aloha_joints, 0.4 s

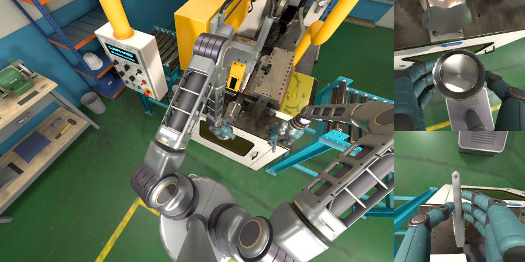R joints 11 53 0 92 -26 40 -84, 698 -275 115, -7 7 -100, -8 99 7, 16, tips 0 -27 232, 37 16 234, 0 17 234, -37 26 234. L joints -11 59 -18 123 -15 -23 95, 625 96 43, 35 -19 -92, -21 -97 12, 137, tips 0 85 231, 37 -77 234, 0 -81 234, -37 -67 234. Torso joints 292. Camera 36 28 1125, 41 22 -89, 47 -88 0
[-0.192, 1.035, -0.307, 2.145, -0.266, -0.393, 1.658, 0.68, 0.000, 0.085, 0.231, 0.037, -0.077, 0.234, 0.000, -0.081, 0.234, -0.037, -0.067, 0.234, 0.190, 0.918, -0.006, 1.599, -0.458, 0.690, -1.471, 0.08, 0.000, -0.027, 0.232, 0.037, 0.016, 0.234, 0.000, 0.017, 0.234, -0.037, 0.026, 0.234, 0.292]

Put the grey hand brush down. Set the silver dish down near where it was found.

[0.028, 0.910, -0.269, 2.126, -0.478, -0.267, 1.655, 0.61, 0.000, 0.060, 0.231, 0.037, -0.064, 0.234, 0.000, -0.067, 0.234, -0.037, -0.055, 0.233, 0.087, 0.910, -0.113, 1.655, -0.323, 0.576, -1.064, 0.01, 0.000, -0.008, 0.224, 0.037, 0.005, 0.230, 0.000, 0.006, 0.230, -0.037, 0.015, 0.231, 0.292]
